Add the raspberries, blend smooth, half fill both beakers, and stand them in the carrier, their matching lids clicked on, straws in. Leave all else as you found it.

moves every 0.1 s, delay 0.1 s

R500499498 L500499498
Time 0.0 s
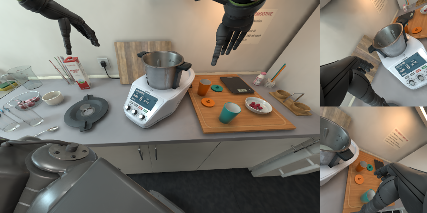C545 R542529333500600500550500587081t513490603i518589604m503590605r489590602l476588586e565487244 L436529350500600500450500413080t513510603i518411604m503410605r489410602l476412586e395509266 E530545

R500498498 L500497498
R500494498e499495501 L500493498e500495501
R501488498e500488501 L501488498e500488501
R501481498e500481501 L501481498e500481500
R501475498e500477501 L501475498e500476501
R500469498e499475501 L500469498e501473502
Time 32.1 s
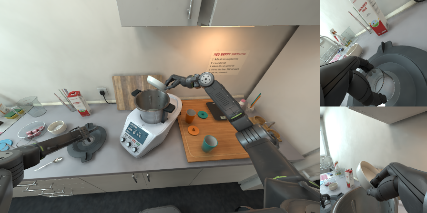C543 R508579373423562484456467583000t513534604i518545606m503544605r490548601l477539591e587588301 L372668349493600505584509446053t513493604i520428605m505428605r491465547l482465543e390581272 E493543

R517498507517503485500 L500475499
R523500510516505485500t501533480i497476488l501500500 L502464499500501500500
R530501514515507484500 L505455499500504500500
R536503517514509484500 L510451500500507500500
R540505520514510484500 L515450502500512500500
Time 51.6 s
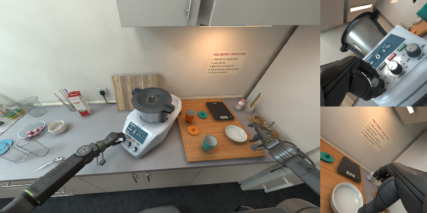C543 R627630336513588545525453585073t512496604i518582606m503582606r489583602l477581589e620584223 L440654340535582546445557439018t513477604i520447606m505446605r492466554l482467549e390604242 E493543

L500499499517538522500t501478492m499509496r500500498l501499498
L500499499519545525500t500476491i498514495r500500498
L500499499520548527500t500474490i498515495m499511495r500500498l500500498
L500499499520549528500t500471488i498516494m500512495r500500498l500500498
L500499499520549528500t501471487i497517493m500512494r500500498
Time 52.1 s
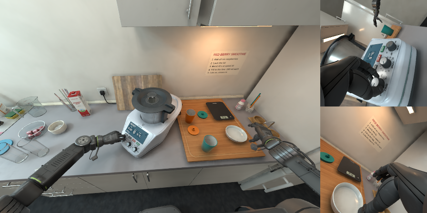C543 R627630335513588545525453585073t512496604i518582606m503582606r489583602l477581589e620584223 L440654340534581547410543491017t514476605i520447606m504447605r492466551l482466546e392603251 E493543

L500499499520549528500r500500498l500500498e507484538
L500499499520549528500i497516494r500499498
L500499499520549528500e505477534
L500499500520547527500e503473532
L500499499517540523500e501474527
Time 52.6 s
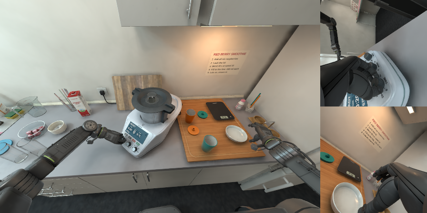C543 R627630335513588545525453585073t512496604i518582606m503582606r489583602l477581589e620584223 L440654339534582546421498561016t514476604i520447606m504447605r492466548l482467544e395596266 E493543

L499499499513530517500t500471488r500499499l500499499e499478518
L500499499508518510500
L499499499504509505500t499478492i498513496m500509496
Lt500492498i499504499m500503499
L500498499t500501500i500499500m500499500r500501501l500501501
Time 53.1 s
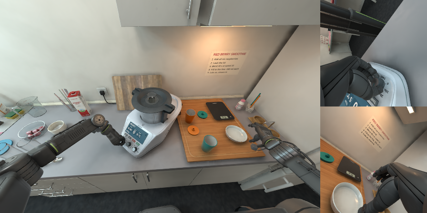C543 R627630335513588545525453585073t512496604i518582606m503582606r489583602l477581589e620584223 L439654339535582546455471585017t514476604i520447606m504447605r492465547l482466543e395589273 E493543

Lt500501500m500499500
L499498498t500502500i500499500m500498500
L498496497t500502500i500498500m500498500
L497493495t500505500i500494499m500495500r500500501l500500501
L495489493t499507500i499491499m501492500r500500503e492491498
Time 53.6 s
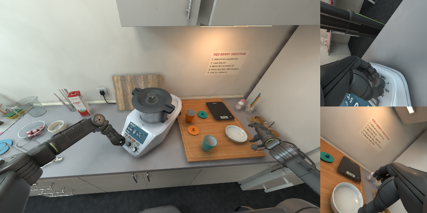C543 R627630335513588545525453585073t512496604i518582606m503582606r489583602l477581589e620584223 L439654339535582546456470585022t514479605i520444606m504444605r492466548l482467544e394588273 E493543

L494487492i500494499m501494500r500501503l500500503e489486497
L495490493t499503500i500497500r500500505e491488498
Ll501500502
Lr500500503l501500503
hold
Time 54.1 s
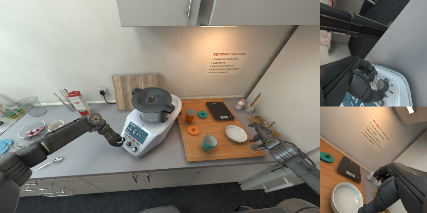C543 R627630335513588545525453585073t512496604i518582606m503582606r489583602l477581589e620584223 L438650337534582547456470585036t513485605i520436605m505437605r492466553l482467547e391584272 E493543

Ll500501502
Ll500500501
L499499499r500500501l500500501
L499499499499499499500
L499499499496492495500
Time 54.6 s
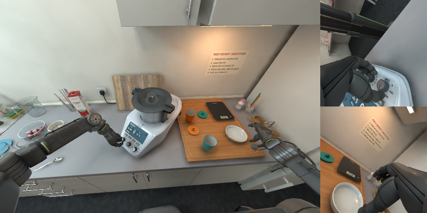C543 R627630335513588545525453585073t512496604i518582606m503582606r489583602l477581589e620584223 L438650337534582546456470585036t513485605i520436605m505437605r492467555l482467550e391584272 E493543

L499499499492482490500
L499500498486467482500
L499500498481455475500
L499500498478447470500e490514470
L498499498477444468500
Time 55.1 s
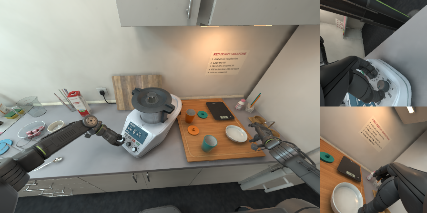C543 R627630335513588545525453585073t512496604i518582606m503582606r489583602l477581589e620584222 L438650337534582546428492569036t513485605i520436605m505437605r492467556l482467550e389587267 E493543

L498499499476442467500
L499500499476442467500
L499500499476442468500e495521454
L498500498476444468500e500525451
L498499498480451472500
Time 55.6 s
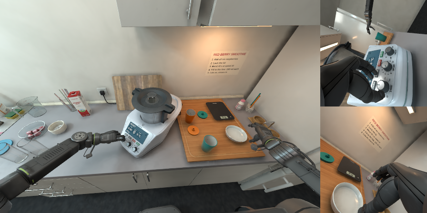C543 R627630335513588545525453585073t512496604i518582606m503582606r489583602l477581589e620584223 L438650337534582545411543488036t513485605i520436605m505437605r492467556l482467550e385594252 E493543

L498499497484460477500e505517467
L503500495489470484500
L509501493492478488500
L514501491493482490500
L516501490494484491500
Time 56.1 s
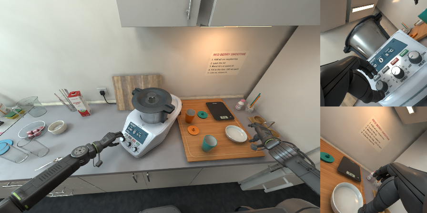C543 R627630336513588545525453585073t512496604i518582606m503582606r489583602l477581589e620584223 L439650336534582545450557435036t513485605i520436605m505437605r492467556l482467550e386600238 E493543

L516502489494484491500
L516502489494484491500
L518504489493483491500e502504499
L519506490493483490500e505507501
L516507494495487493500
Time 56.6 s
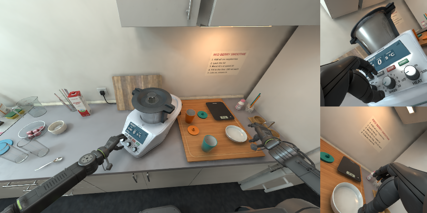C543 R627630336513588545525453585073t512496604i518582606m503582606r489583602l477581589e620584223 L446651332534582545476555420036t513485605i520436605m505437605r492467556l482467550e387602236 E493543

L511508498497492495500t500497500i500502500m500502500
L505506501t500494500i500505500m500505500
L502504500i500505500
Lt499495500i500505500m500505500
Lt499495500i500505500m500505500
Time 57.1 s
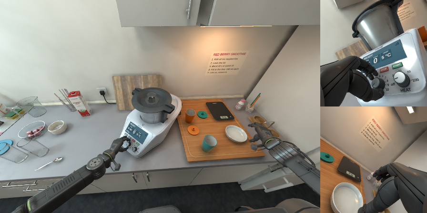C543 R627630336513588545525453585073t512496604i518582606m503582606r489583602l477581589e620584223 L450654331535582546490552415028t513481605i520440605m505441605r492467556l482467550e389604236 E493543

L499500499t500495500i500505500m500505500
Lt500495500i500505500m500505500
Lt500499500i500502500m500501500
L500500499500501501500t501489497i499505498m500505498r500500499l500500499
L500500499503507504500t502478492i498510496m500510495r500500498l500500498
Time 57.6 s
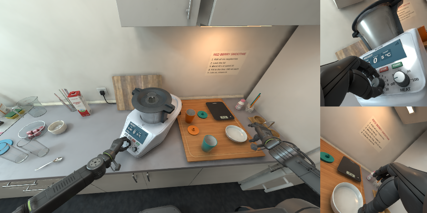C543 R627630336513588545525453585073t512496604i518582606m503582606r489583602l477581589e620584223 L450654331535582546490552415019t512477605i520445606m505445606r492467556l482467550e389605236 E493543

L499500499506515508500t503470487i498515495m500514493r500500497
L499499500512527515500i498514495l501500498
L500499500516537521500i498514495m499515493r500500497l501499498
L500499499519545525500e506505507
L500500499520548527500m499514494r500500498l500500498
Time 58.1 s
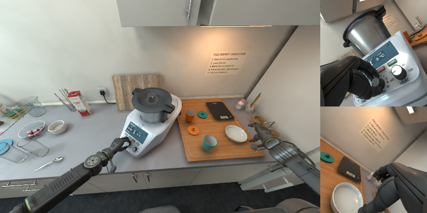C543 R627630336513588545525453585073t512496604i518582606m503582606r489583602l477581589e620584223 L450654332535582546460557428016t513476605i521447605m506446605r492467552l483467547e390605237 E493543

L500500499521549527500r500500498l500500498
L500499499521549527500
L500499499521549527500r499500498l500500498e502491537
L500499499520549528500
L500499499520550528500
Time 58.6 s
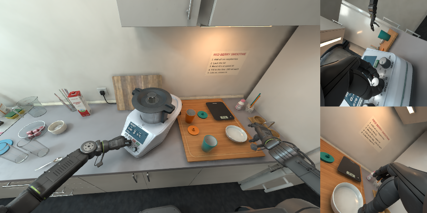C543 R627630336513588545525453585073t512496604i518582606m503582606r489583602l477581589e620584223 L450654331535582546410542493016t512475605i521447605m505446605r492467549l482466545e392605246 E493543

L500499499520550528500
L500499499521550528500t504471487r500499499l500499499
L500500499521549528500
L501499499521549528500e504478536
L501499499520549528500e501468538
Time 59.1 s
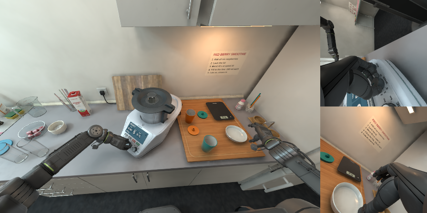C543 R627630335513588545525453585073t512496604i518582606m503582606r489583602l477581589e620584223 L450654331534582546423496564016t512475604i521447605m505446605r492466548l482466543e394599261 E493543

L501499499520549528500r500499500e500460539
L500500499520550527500e502458537
L500500499520550527500e505458535
L500500499520550528500e508463531
L500500499521549528500e510463529
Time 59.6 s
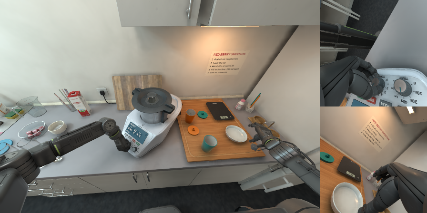C543 R627630335513588545525453585073t512496604i518582606m503582606r489583602l477581589e620584223 L450654331535582546492454588016t513475605i521447605m505446605r492465548l482465543e394584276 E493543

L499500499521549528500r500499499e512463527
L499500499520549527500e514465525
L499500499520549527500e517471523
L499500499520549527500
L499500499520548527500
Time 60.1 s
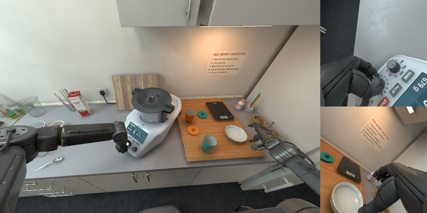C543 R627630335513588545525453585073t512496604i518582606m503582606r489583602l477581589e620584223 L450654332534582546567444549016t513475604i521447605m505446605r492464547l482465543e399569287 E493543

L499500499517541523500
L499500499513531518500
L499500499508519511500
Lt502476491i497511497m500512495
Lt499491498i499505499m500504499
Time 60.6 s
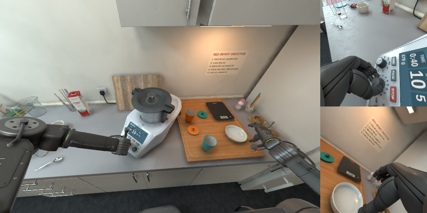C543 R627630335513588545525453585073t512496604i518582606m503582606r489583602l477581589e620584223 L450654331534582546594466491016t515475605i521447605m505447605r492464547l482465543e402566291 E493543

L499499499t498500500i501500500m500499500
Lt498501500i501500500m500498500
L499499499t498501500i500499500m500497500
L498497498t498502500i500498500m500497500
L497494496t498505499i500495499m500495500r500500501l500500501
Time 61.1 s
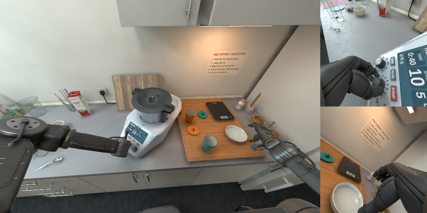C543 R627630335513588545525453585073t512496604i518582606m503582606r489583602l477581589e620584223 L450654331534582546594468488020t515478605i521445606m505445605r492464547l482465543e402566291 E493543

L495489493t498509499i500492500m500492500r500500503l500500502
L494486491t499506500i499493500m500494500r500501503l500501502e494485498
L494489492t500503500r500501505l501502505e496487499
Ll500501503e498491500
Lr500500503l500500503
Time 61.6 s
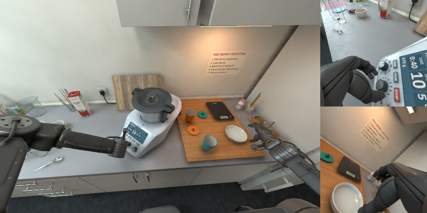C543 R627630335513588545525453585073t512496604i518582606m503582606r489583602l477581589e620584223 L449650329534582546594467489036t512486605i520437605m505436605r492465551l482467546e400562290 E493543

Lm501500500r500500502
hold
Lr500500502l500500501
hold
Lr500501501
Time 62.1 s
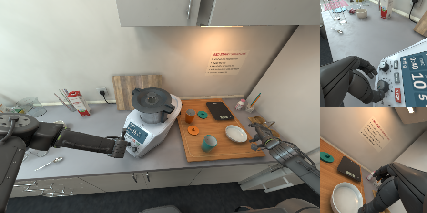C543 R627630335513588545525453585073t512496604i518582606m503582606r489583602l477581589e620584223 L448650329534582546594467489036t513485604i520436605m506436605r492466554l482467549e400561290 E493543

Ll501501501
hold
hold
hold
hold
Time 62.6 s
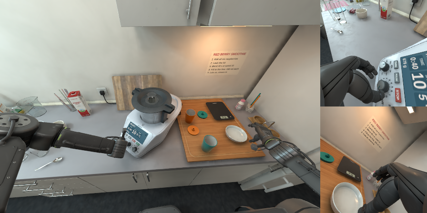C543 R627630335513588545525453585073t512496604i518582606m503582606r489583602l477581589e620584223 L448650329534582546594467489036t513485604i520436605m506436605r492467556l482468550e400561290 E493543

hold
hold
hold
hold
hold
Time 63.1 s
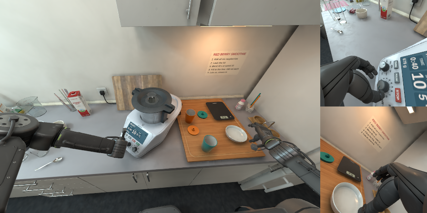C543 R627630335513588545525453585073t512496604i518582606m503582606r489583602l477581589e620584223 L448650329534582546594467489036t513485604i520436605m506436605r492467556l482468550e400561290 E493543

hold
hold
hold
L499500499496492495500t500497500i500503500m500503500
L499500499492483490500t500495500i500505500m500505500
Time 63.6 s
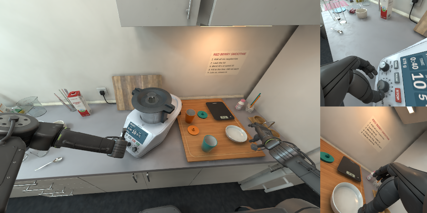C543 R627630335513588545525453585073t512496604i518582606m503582606r489583602l477581589e620584223 L448650329534582546594467489036t513485604i520436605m506436605r492467556l482468550e400561290 E493543

L499500499487469483500i500505500m500505500
L499499498483459477500t500496500i500505500m500505500
L499499498481453473500t500496500i500505500m500505500
L499499499480451472500t500496500i500505500m500505500
L499499499479451472500t500496500i500505500m500505500
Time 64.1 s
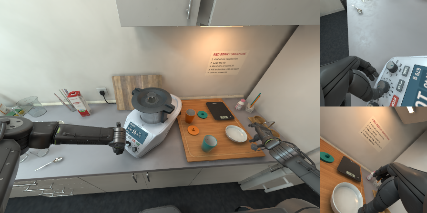C543 R627630335513588545525453585073t512496604i518582606m503582606r489583602l477581589e620584223 L448650328534582546578448536023t513479604i520444605m506444605r492467556l482468550e397563287 E493543

L500500499479450471500t500496500i500505500m500505500
L500499499479450471500t500496500i500505500m500506500
L499499499479450471500t500495500i500505500m500506500e487515483
L499499499479450471500t500495500i500506500m500506500
L499499499479450472500t500495500i500506500m500506500
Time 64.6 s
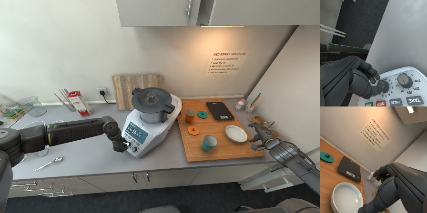C543 R627630335513588545525453585073t512496604i518582606m503582606r489583602l477581589e620584223 L448650328534582546506449586009t513473605i520451606m506452606r492467556l482468550e392568281 E493543

L499500499479450472500t499495500i499506500
L498500499480452472500t499495500e487518476
L498500498483458476500t500495500
L500500498487467481500t500497499i500502499m499502499
L511497497492480489500t501488495i499506497m499506496r500499498l500499499
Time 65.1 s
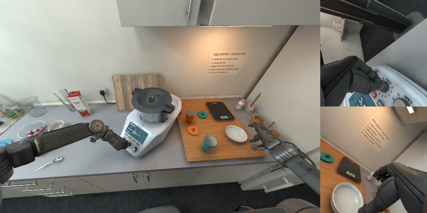C543 R627630335513588545525453585073t512496604i518582606m503582606r489583602l477581589e620584223 L448650329534582546432488573000t512467605i520458606m506457606r492467556l482468550e386575271 E493543

L523495497496491494500t502486494i498507497m499507496r500500497l501500498
L537493496t501496499i499502500m500502499l501500498
L544495497r500500498l500500498e512500517
L537501501r500500498l500500498
L524507504
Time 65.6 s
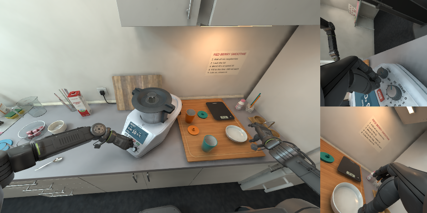C543 R627630335513588545525453585073t512496604i518582606m503582606r489583602l477581589e620584223 L459648328535582545420500560000t513465604i520458605m505459605r492466553l483467548e387577271 E493543

L512510505r500499499l500499499
hold
L498495496
L493485490t501486494i498507497m499506496
L490478486t503476488i497512494m499511493r499499499l500500499
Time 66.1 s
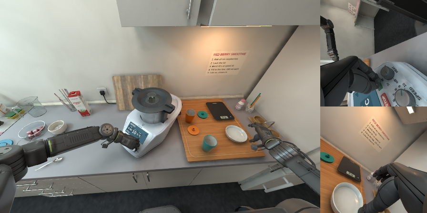C543 R627630335513588545525453585073t512496604i518582606m503582606r489583602l477581589e620584223 L465650330535582546420500560000t512465604i520459605m505459605r492466551l482466546e391579275 E493543

L489475485t502483493i498508497m499508496r499500498l500500498
L492482488t502494498i500504499m500503499r500500498
L495490493t501500499i503502499m501500500r500499498l500499498
Lm501500500l500499499
Lr500500501l500500501
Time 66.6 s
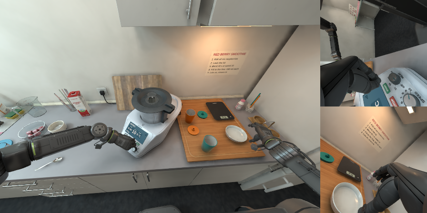C543 R627630335513588545525453585073t512496604i518582606m503582606r489583602l477581589e620584223 L461642325535582546420500560000t512464604i519459605m504460605r492465549l482466544e385574270 E493543

hold
hold
Lr500500501l501500501
Li501499500
Lt500497499
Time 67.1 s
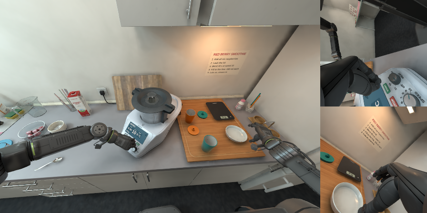C543 R627630335513588545525453585073t512496604i518582606m503582606r489583602l477581589e620584223 L461642325535582546420500560000t512466603i519461605m504459605r492465550l482466545e385574270 E493543

hold
hold
hold
hold
hold
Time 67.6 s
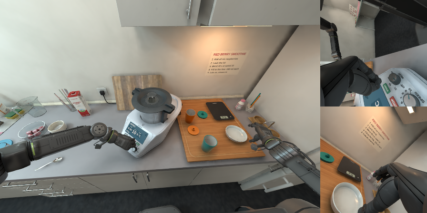C543 R627630335513588545525453585073t512496604i518582606m503582606r489583602l477581589e620584223 L461642325535582546420500560000t512466603i520461605m504459605r492465550l482466546e385574270 E493543

hold
hold
hold
hold
hold
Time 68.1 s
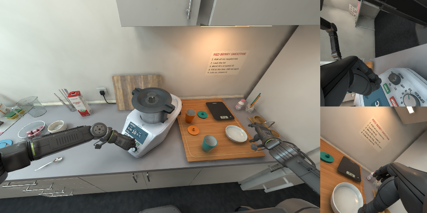C543 R627630335513588545525453585073t512496604i518582606m503582606r489583602l477581589e620584223 L461642325535582546420500560000t512466603i520461605m504459605r492465550l482466546e385574270 E493543

hold
hold
hold
hold
Li500498500
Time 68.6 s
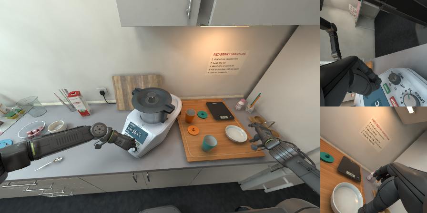C543 R627630335513588545525453585073t512496604i518582606m503582606r489583602l477581589e620584223 L461642325535582546420500560000t512466603i520461605m504459605r492465550l482466546e385574270 E493543

hold
hold
hold
hold
hold
